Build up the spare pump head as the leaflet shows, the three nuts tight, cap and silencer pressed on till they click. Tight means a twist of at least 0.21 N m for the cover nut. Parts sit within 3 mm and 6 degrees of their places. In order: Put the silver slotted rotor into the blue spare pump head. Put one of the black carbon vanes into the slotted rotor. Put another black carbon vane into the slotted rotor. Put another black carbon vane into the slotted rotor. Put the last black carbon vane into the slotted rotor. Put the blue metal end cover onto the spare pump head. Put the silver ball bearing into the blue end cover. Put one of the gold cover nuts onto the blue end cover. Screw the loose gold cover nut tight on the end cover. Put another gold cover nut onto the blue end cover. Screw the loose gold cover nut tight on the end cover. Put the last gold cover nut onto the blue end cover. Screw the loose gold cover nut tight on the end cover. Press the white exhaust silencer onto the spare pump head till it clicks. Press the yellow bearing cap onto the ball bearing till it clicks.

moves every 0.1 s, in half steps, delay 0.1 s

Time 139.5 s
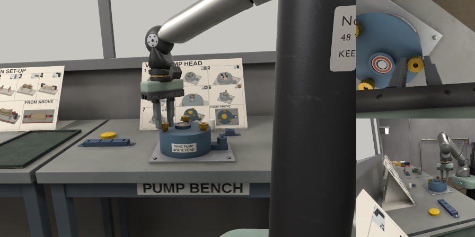C513 R490547421500600500405500468027e562459376

R500500500500616500500
R500500500500616500500
R500500500500616500500
R500500500500616500500
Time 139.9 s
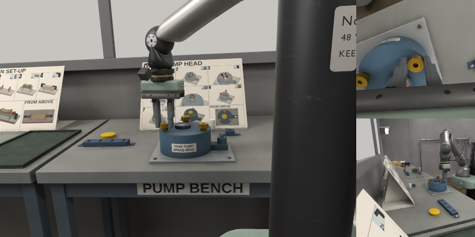C513 R490547421500600500415500553027e557454371

R500500500500616500500
R500500500500616500500
R500500500500616500500
R502500501500616500500
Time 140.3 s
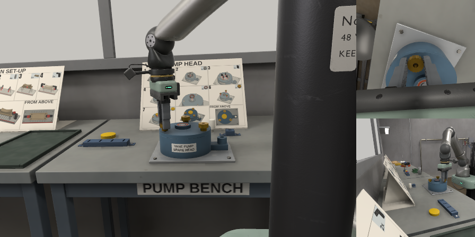C513 R489547421500600500488500599027e550451365

R501500498500616500500
R501500498501616498500
R501500498500616500500
R501500498500616500500
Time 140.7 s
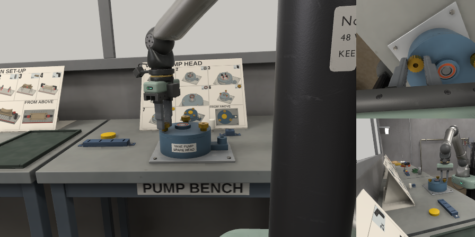C513 R490547421500600500570500571027e545449361

R501500498498616499500
R501500498498616499500
R501500498500616500500
R501500498500616500500
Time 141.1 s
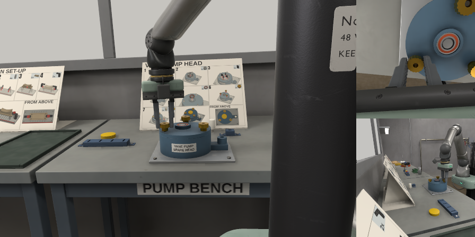C513 R490547421500600500600500490027e539448357

R501500498500616500500
R501500498500616500500e485500489
R501500498500616500500
R501500498500616500500
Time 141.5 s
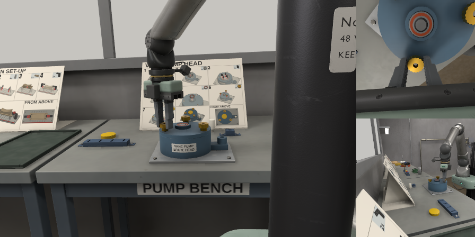C513 R490547421500600500555500417027e535448354

R501500498500616500500
R500500500500616500500
R500502500500616500500
R500500500500608500500
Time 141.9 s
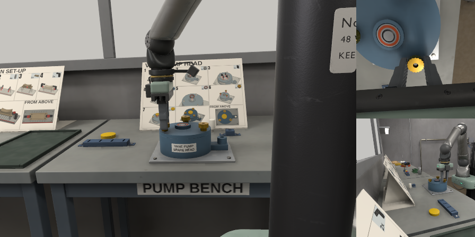C513 R490547421500600500470500405027e530448351

R500500500500566500500
R500500500500522500500
R500500500500504500500
hold
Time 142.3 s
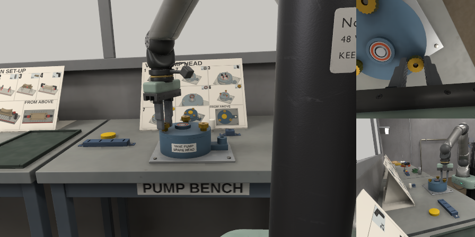C513 R490548421500600500443500418027e529448350

R500500500500492500510
R500500500500450500508
R500500500500406500500
R500500500500388500500
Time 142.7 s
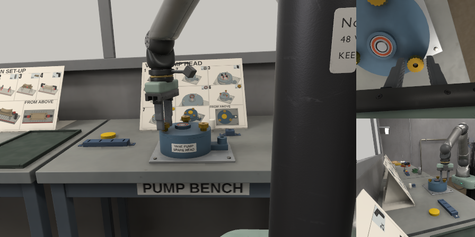C513 R490547421500600500477500403035e531448351

R500500500500384500500
R500500500500384500500
R500500500500384500500
R500500500500384500500
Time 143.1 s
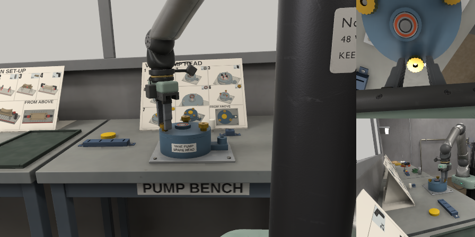C513 R490547421500600501561500421035e535447354

R500502500498384499500
R500502500498384499500
R500500500500384500500
R500498500500384500500
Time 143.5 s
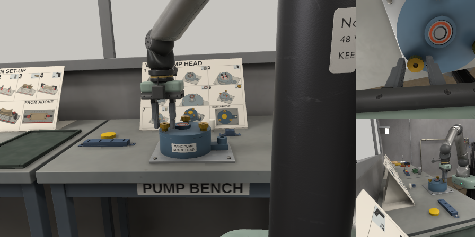C513 R490548421500600500600500498035e540448358

R500500500500384500500
R500500500500384500500
R500500500500384500500e530506521
R500500500500384500500
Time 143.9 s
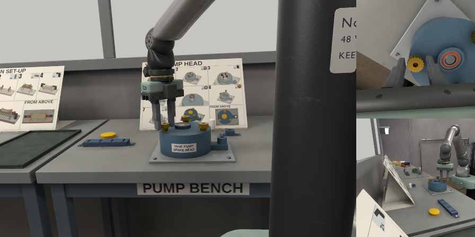C513 R490547421500600500565500576035e545449361

R502500501500384500500
R499500497500384500500
R500502500500384500500
R500500500500384500500
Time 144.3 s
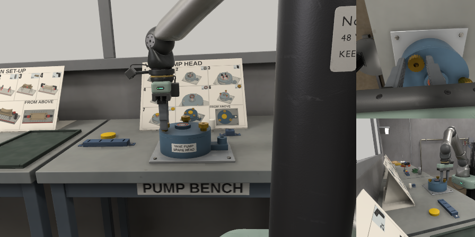C513 R490548421500600500481500598035e551451366

R500500500500384500500
R500500500500384500500
R500500500500384500500
R500500500500384500500
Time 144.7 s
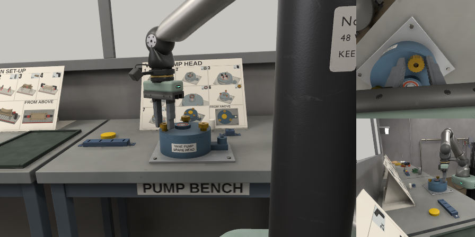C513 R490547421500600500412500547035e557454371

R500500500500384500500
R500500500500386500500e531526530
R500502500500386500500
R499502502500384500500
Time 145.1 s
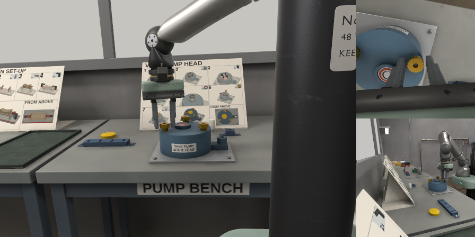C513 R490548421500600500408500462035e563460377

R500500500500400500500
R500500500500480500500
R500500500500568500465
R498500499500606500500
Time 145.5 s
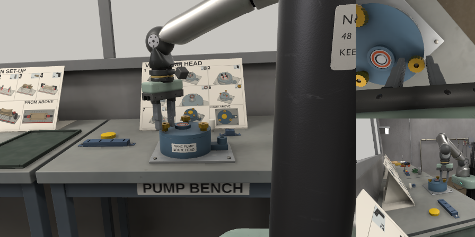C513 R490548421500600500415500447027e564461378

R500500500500614500500
R500500500500614500500
R500500500500612500500
R500500500500612500500
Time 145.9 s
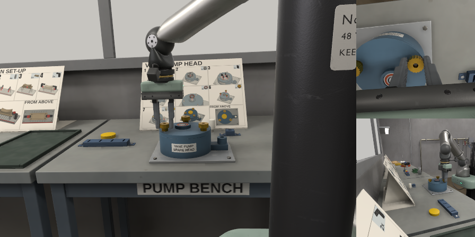C513 R490548421500600500405500530026e558455372

R500500500500612500500e477484477
R500500500501614498500
R502500501501614498500
R502500501500614500500
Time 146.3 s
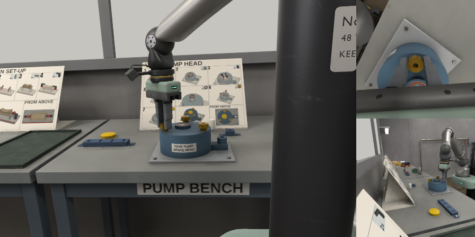C513 R489548421500600500461500592026e552452367

R502500501500612500500
R501500498500612500500
R501500498500612500500
R501500498500612500500
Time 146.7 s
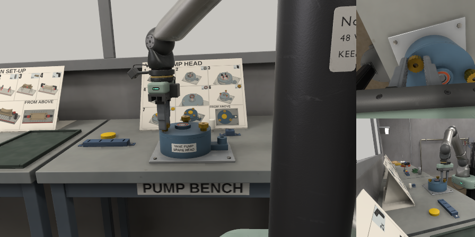C513 R489548421500600500545500589026e547449362

R501500498498612499500
R501500498498614499500
R501500498500614500500
R501500498500612500500
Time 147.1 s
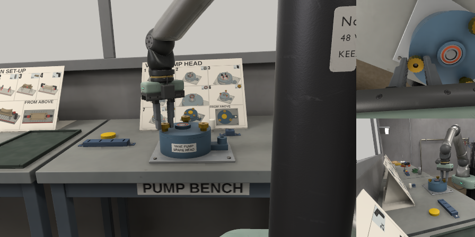C513 R490548421500600500597500523026e541448359

R501500498498612499500
R501500498500612500500
R501500498500612500500
R501500498500612500500
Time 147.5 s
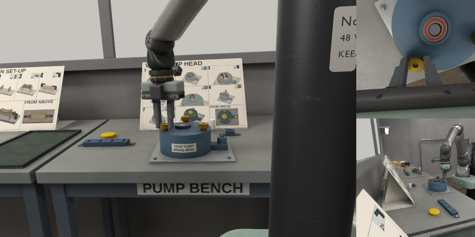C513 R490548421500600500581500442026e536448355

R501500498500612500500e484500491
R501500498500614500500
R500500500500614500500
R500500500500612500500
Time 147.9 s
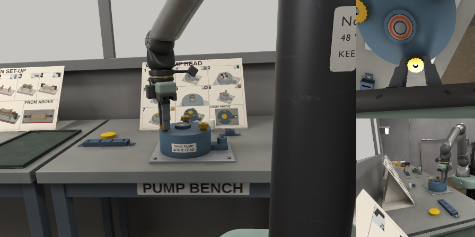C513 R490548421500600500508500400026e532448353

R500500500500612500500
R500500500500612500500
R500500500500604500500
R500500500500564500500
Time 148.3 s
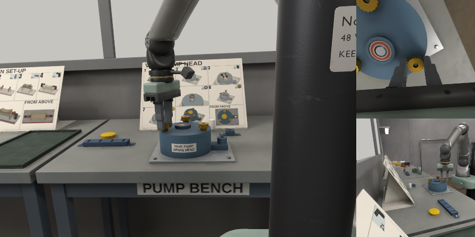C513 R490548421500600500431500427026e527448350

R500500500500522500500
hold
hold
R500500500500452500510
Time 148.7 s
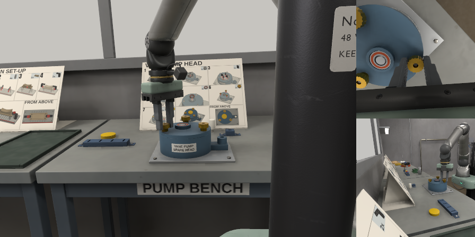C513 R490548421500600500425500434026e527448349

R500500500500406500509
R500500500500390500500
R500500500500390500500
R500500500500390500500
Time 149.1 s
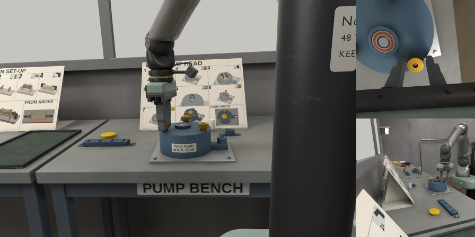C513 R490548421500600500492500400035e531448352

R500500500500390500500
R500500500500388500500
R500500500500388500500
R500500500498390499500
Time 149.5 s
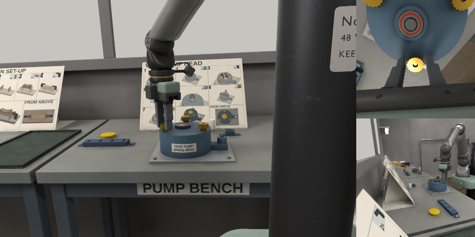C513 R490548421500600501570500429035e536447355

R500500500498390499500
R502502501500390500500
R500500500500390500500
R500500500500390500500
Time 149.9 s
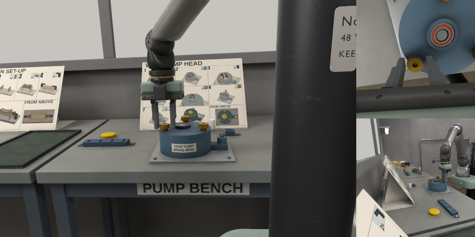C513 R490548421500600500600500505035e540448358

R500500500500390500500e528506521
R500500500500388500500
R500500500498390499500
R499500497498390499500
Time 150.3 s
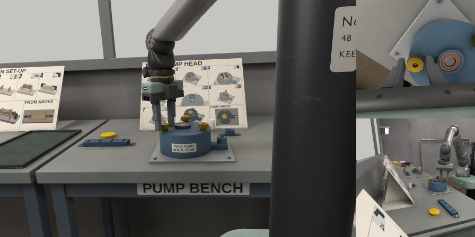C513 R490548421500600500562500579035e546449362

R500500500500390500500
R502500501500390500500
R500500500500390500500
R500500500500388500500
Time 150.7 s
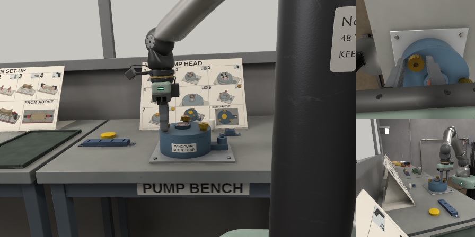C513 R490548421500600500482500598035e551451366

R500500500500390500500
R500502500500390500500
R500500500500388500500
R500500500500388500500
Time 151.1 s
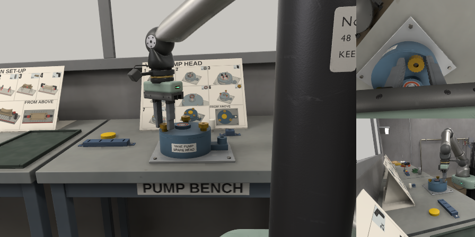C513 R490548421500600500414500551035e556454371

R500500500500390500500
R500500500500390500500e531526528
R500500500500390500500
R500500500500390500500
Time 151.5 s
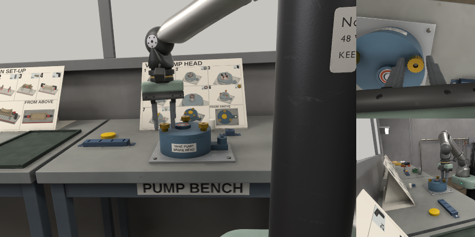C513 R490548421500600500405500469035e563460376

R500500500500406500500
R500502500500484500500
R500502500500568500465
R498500499500606500500
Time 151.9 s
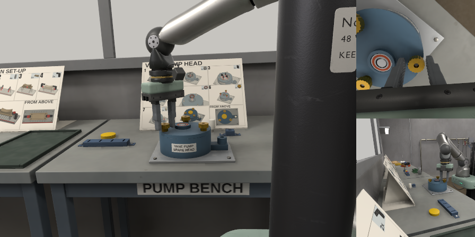C513 R490548421500600500410501456030e563460377

R500500500499614502500
R500500500499614502500
R500500500500612500500
R502500501500612500500
